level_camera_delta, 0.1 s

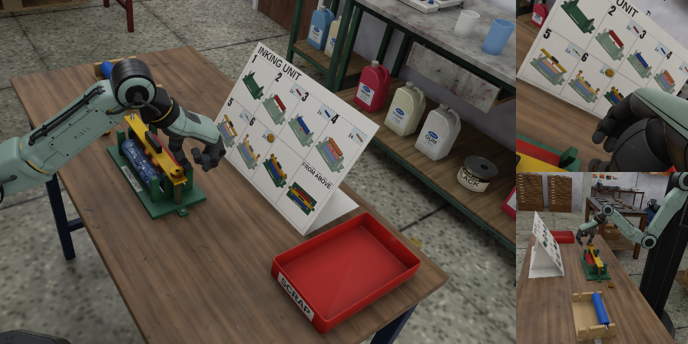R -64 658 764, 0 100 0, 92 0 40, 21, tips 20 42 146, 31 81 150, 8 82 149, -14 48 80. Camera 776, 8 66 75, 99 -12 0

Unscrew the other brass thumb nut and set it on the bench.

R484500505500500500512t502487503i500499500m500500500r500500500
